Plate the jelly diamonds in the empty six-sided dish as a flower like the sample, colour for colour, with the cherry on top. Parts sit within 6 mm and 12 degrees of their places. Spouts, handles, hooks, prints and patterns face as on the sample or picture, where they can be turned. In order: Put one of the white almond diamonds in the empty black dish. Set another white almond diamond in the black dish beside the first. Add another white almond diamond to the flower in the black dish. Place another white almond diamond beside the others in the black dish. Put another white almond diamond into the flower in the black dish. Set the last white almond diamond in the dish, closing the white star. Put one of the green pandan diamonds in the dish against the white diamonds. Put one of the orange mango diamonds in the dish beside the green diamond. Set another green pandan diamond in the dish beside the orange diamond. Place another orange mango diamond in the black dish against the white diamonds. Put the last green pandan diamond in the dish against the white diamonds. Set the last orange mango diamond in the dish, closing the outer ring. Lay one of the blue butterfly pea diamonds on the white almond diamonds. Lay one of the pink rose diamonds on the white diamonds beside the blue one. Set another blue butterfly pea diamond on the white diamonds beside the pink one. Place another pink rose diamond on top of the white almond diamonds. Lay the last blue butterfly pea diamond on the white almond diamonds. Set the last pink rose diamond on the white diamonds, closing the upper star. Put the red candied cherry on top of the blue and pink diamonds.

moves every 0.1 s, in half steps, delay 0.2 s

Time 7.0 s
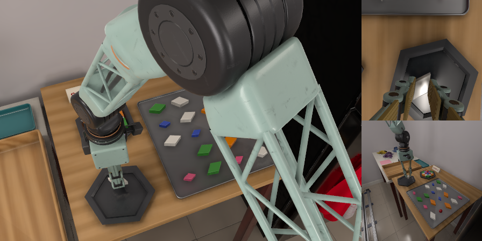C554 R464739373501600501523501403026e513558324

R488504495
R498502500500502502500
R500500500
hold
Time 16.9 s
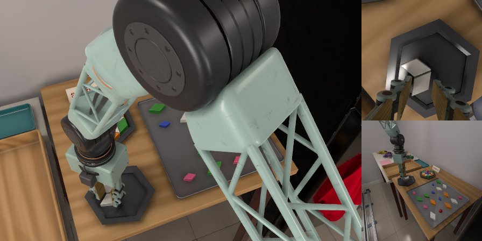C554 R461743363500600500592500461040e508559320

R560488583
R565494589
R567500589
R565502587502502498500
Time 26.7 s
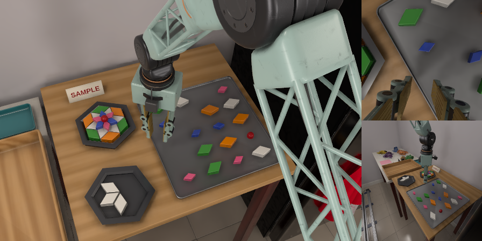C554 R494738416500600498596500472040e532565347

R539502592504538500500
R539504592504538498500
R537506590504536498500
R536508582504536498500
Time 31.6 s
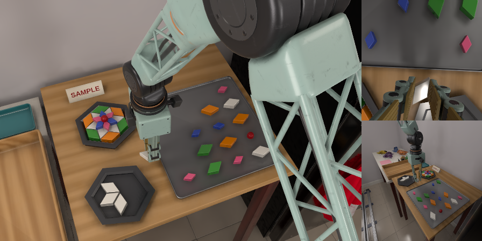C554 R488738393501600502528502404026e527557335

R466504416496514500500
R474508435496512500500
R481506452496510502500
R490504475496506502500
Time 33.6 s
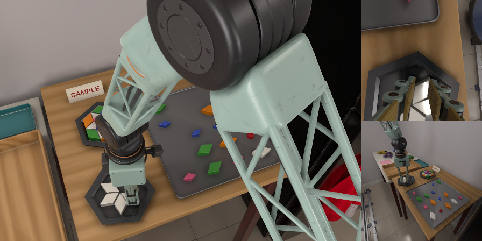C554 R477746365500600500512499401031e515557325

hold
R500494500
R500490500
R504482504502494500500
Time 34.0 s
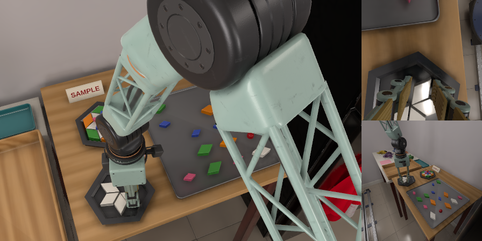C554 R477746365500600499512499401040e515558325

R511478513500490500500
R527474529500486500500
R543476551500482500500
R559480568500480500500
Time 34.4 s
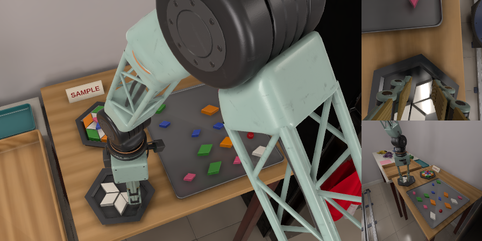C554 R479742367500600500517500401040e517555324

R568486579500482500500
R574494586500482500500
R574500586500482498500
R574502586502482498500
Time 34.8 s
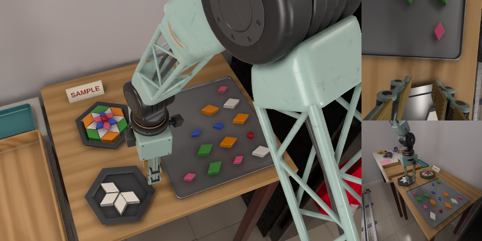C554 R492738382499600499531500405040e527554330

R574502584502482498500
R576500586504482498500
R575502588504482496500
R574500584504482496500
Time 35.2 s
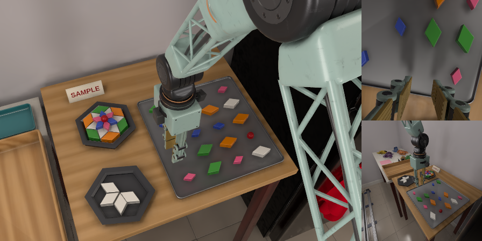C554 R508738400499600498544499410040e538556341

R574500586502482498500
R576500586502482498500
R574502586504482498500
R574502584504482496500
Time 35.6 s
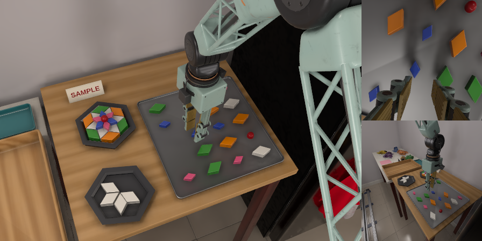C554 R524738419499600498556499417040e549560350

R574502586504482496500
R574504586502482498500
R572506584504482498500
R566508577504482498500
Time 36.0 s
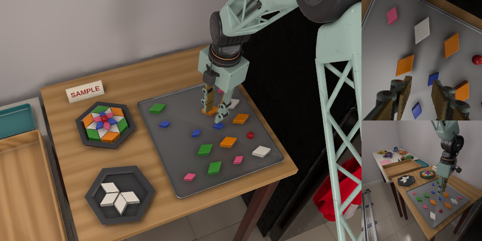C554 R540739437499600498567499426040e559566360

R559508568504482498500
R545510555504484498500
R532508537504488498500
R516506520504492496500
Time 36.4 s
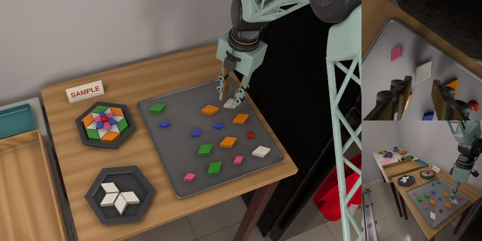C554 R554740453499600498576500436040e568574368

R507504509
hold
hold
R500500500
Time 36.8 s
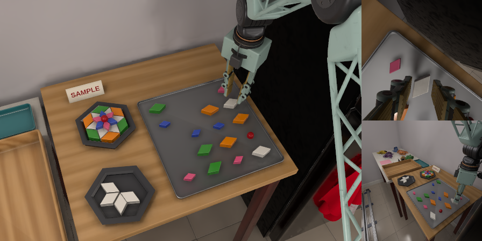C554 R557741457500600499580500440040e571577371

R500500500500500500500
hold
R500502500
R498508500
R498516502
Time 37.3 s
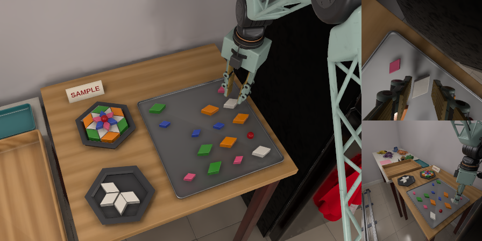C554 R557741457500600500580500440040e570577371

R500522502
R500524500
R500520500
R500514500
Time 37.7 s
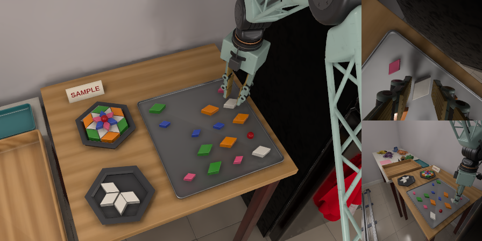C554 R557744457500600500580500440040e570578373

R500508500
R500504500
hold
R500500500500500500485
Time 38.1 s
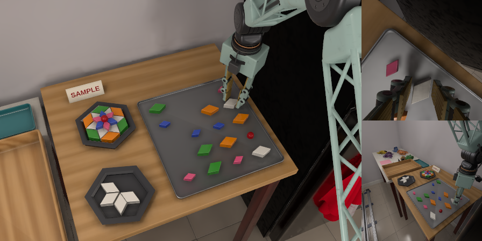C554 R557747457500600500580500439040e570580374

hold
R500500500
hold
hold
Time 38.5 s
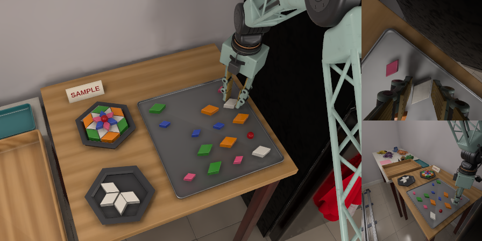C554 R557748457500600500580500440034e570580374

hold
hold
hold
R500496500
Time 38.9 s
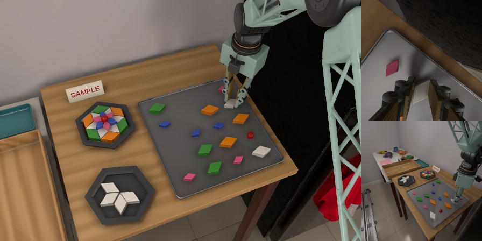C554 R557748457500600500580500440027e570580374

R498488500
R496478496500498500500
R489470489500496500500
R473466473500494500500
R454468457500494500500
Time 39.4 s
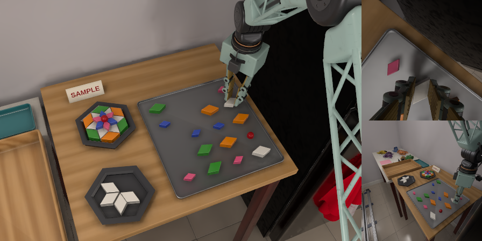C554 R556745457500600500580500440026e570579373

R440476440500494500500
R431482431498494500500
R425490424498494500500
R423498426498494500500
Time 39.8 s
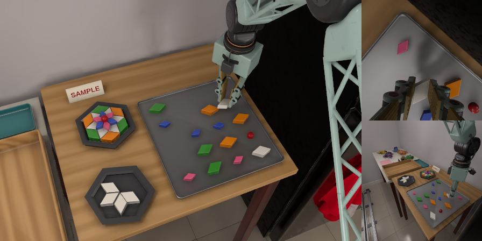C554 R548739448500600501582501443026e565571366

R423500424
R423500426498494502500
R423500424496494502500
R425500424496494502500
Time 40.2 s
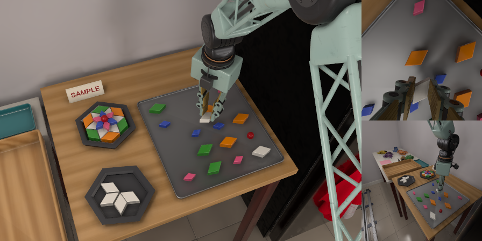C554 R532738432501600501584500446026e555564357

R423500424496494502500
R423500426498494502500
R423500426498494502500
R425498424498494502500
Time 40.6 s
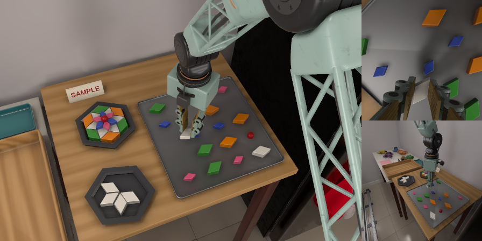C554 R515738416501600501587500450026e544560348

R423498426498494502500
R423502424496494502500
R423504426496494502500
R425504426496494504500
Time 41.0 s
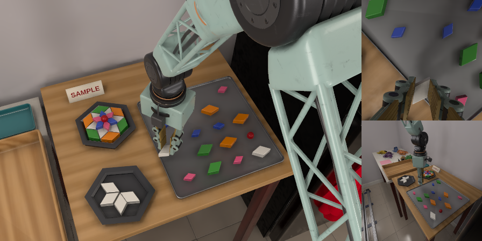C554 R499738400501600502589500454026e534557339

R430504433498494504500
R440504442498494502500
R453504453
R467506466498496502500
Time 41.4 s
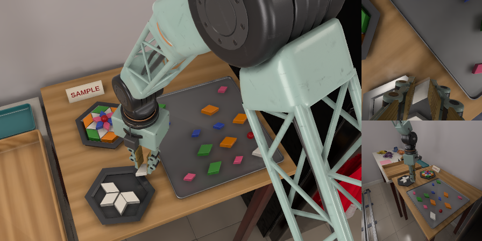C554 R483738384501600501591500458026e523556331

R482504482
R491502493
R496502498
R500500498498500502500
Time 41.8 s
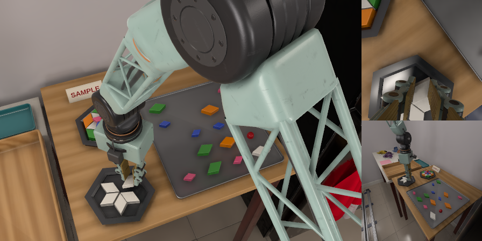C554 R475739376501600501592499461026e518556326

R502500500498500502500
hold
hold
R498508500
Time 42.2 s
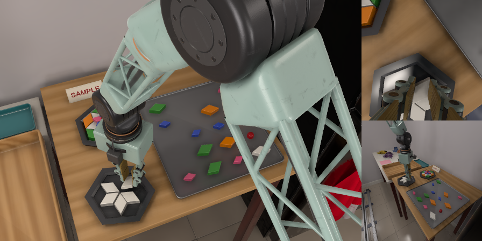C554 R475740376500600500592500461026e518557327

R498518500
R498524500
R500524500
R500520498
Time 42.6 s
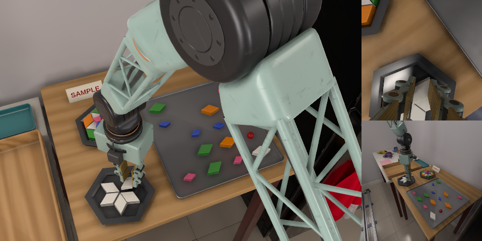C554 R475741376500600500592500461026e517558328

R498514496
R498506496
R498504500502500500514
R500502500
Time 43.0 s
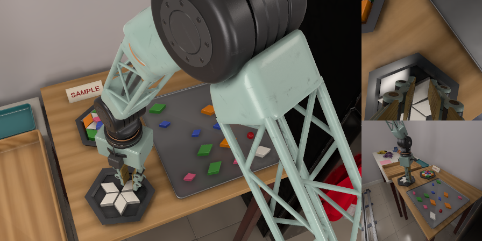C554 R475746375500600500592500461026e515560330

hold
hold
hold
hold
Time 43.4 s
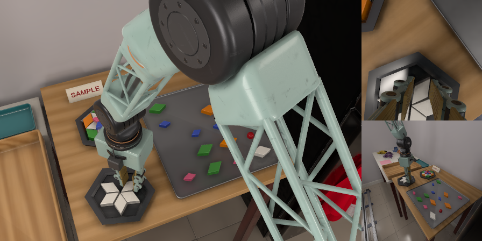C554 R475746375500600500592500461038e515560329

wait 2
R500496500
R500490500
R506482503498502500500
R516478506498504500500
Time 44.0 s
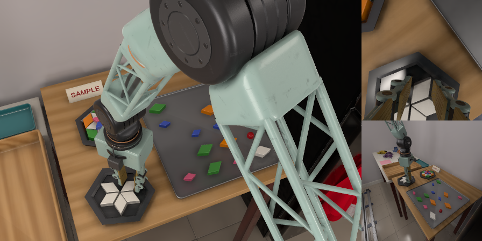C554 R475746375500600500592500461040e515560329

R537476512500506500500
R560476518500506500500
R584482527500506500500
R597488530500506500500
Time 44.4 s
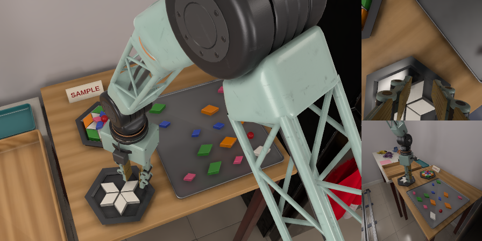C554 R480741377500600500591500458040e519557328

R603494531500506498500
R603498533500506498500
R603500533500506498500
R605502533500506496500
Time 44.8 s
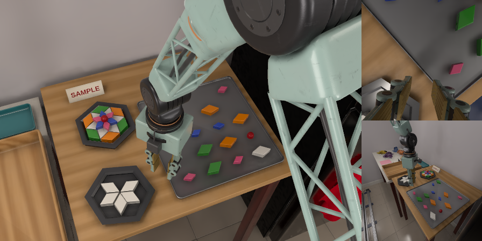C554 R501738383499600500589501454040e533553332

R605502533500506496500
R605502533500506496500
R605500531500506496500
R603500531500506496500
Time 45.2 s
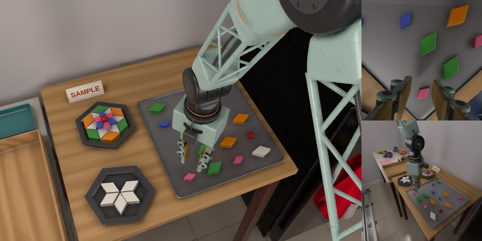C554 R523739390498600500587502450040e546551338

R605500533500506496500
R605502533500506496500
R603504533500506496500
R601506532501506494500
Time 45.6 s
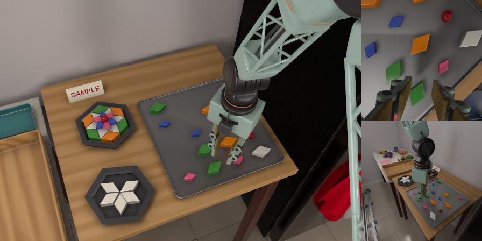C554 R546739397498600500584502446040e561550342

R595506530501506494500
R586508527500506496500
R566508521502506496500
R545508515502504496500
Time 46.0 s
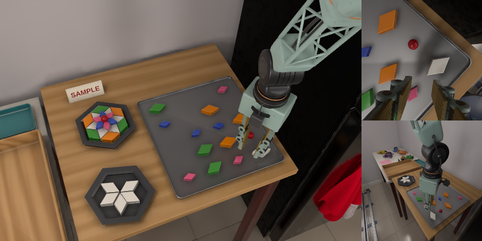C554 R566740404498600499582501443040e574552347

R523506508
R512504505500502496500
hold
hold
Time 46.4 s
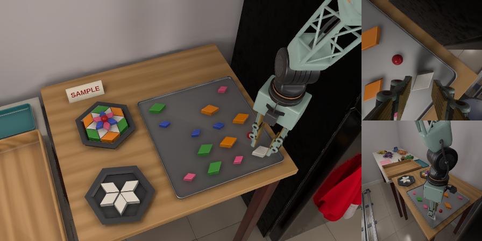C554 R575741406499600500580501440040e581553350

hold
R500502502500508498500
R502504502500518500500
R502508502500524500500
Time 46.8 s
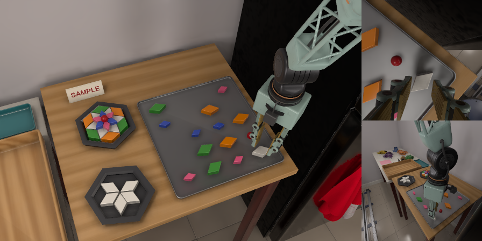C554 R575741406500600500580500439040e581553350

R502512502500524500500
R498518502500516500500
R500522500
R500520500
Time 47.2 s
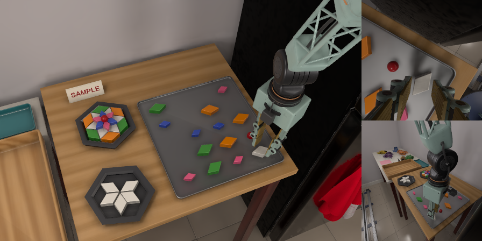C554 R576743407500600500569500427040e581554351

R500516500502500500500
R500510500
hold
R500502500
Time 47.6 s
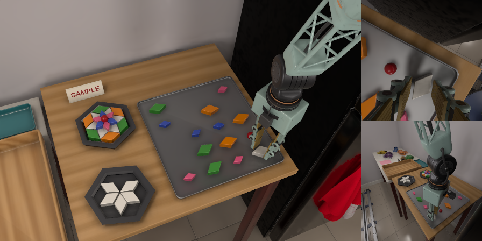C554 R576747407500600500568500426040e580557354

R500500500500500500484
hold
hold
hold
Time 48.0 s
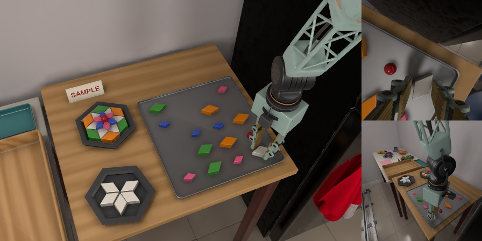C554 R576748407500600500568500426034e580557354

hold
hold
hold
hold
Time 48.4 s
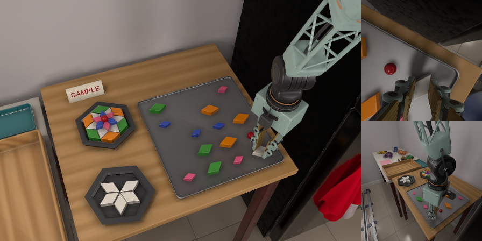C554 R576748407500600500568500426026e580557354

R500496500
R500488500500498500500
R494478497500490500500
R484470494500480500500
R463468490500472500500
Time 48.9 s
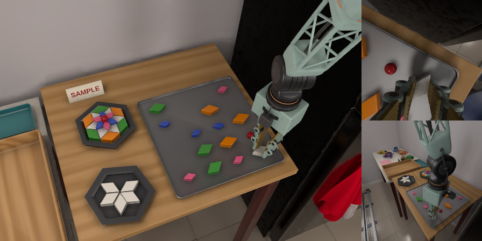C554 R576747407500600500568500427025e580557354

R441470486500468500500
R420476480498466500500
R406484474498466500500
R398494473500466500500
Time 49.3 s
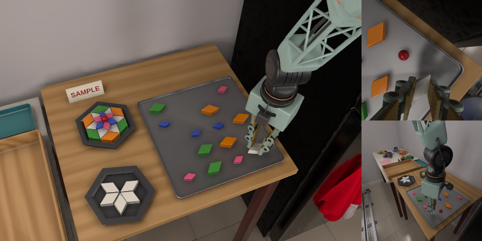C554 R568740405500600501581501441025e576552348

R396498473500466502500
R398500472498466502500
R398500473498466502500
R396502473498466504500
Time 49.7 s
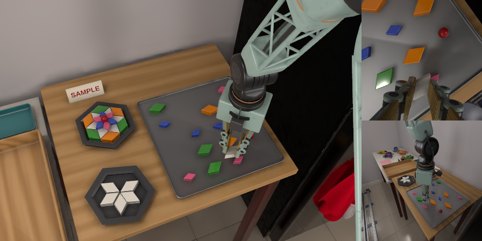C554 R547738399501600501593499463025e562551343

R398500472500466504500
R398502474500466504500
R398500474498466504500
R398500474498466504500
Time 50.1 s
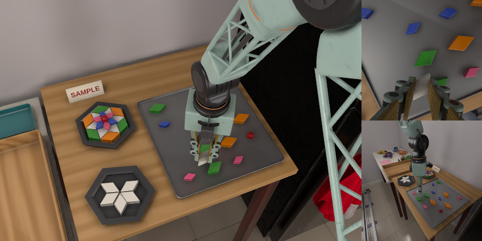C554 R525738394502600500599498488025e548551339

R396500473500466504500
R396500473500466504500
R398502474498466504500
R398502474498466504500
